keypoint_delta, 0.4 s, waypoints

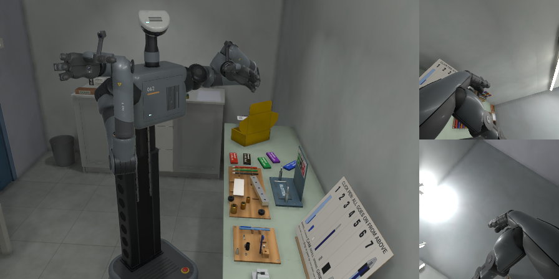R -292 173 830, 61 -17 -77, -79 -4 -61, 96, tips 17 -13 122, 29 106 123, 6 107 125, -18 107 121. L 123 275 1179, -18 -10 -98, -94 -28 21, 96, tips 17 13 122, 29 -106 123, 6 -107 125, -18 -107 121. Base. Camera 897, 2 41 91, 100 -4 0

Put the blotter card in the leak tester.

R499500500 L500500500 B500500639
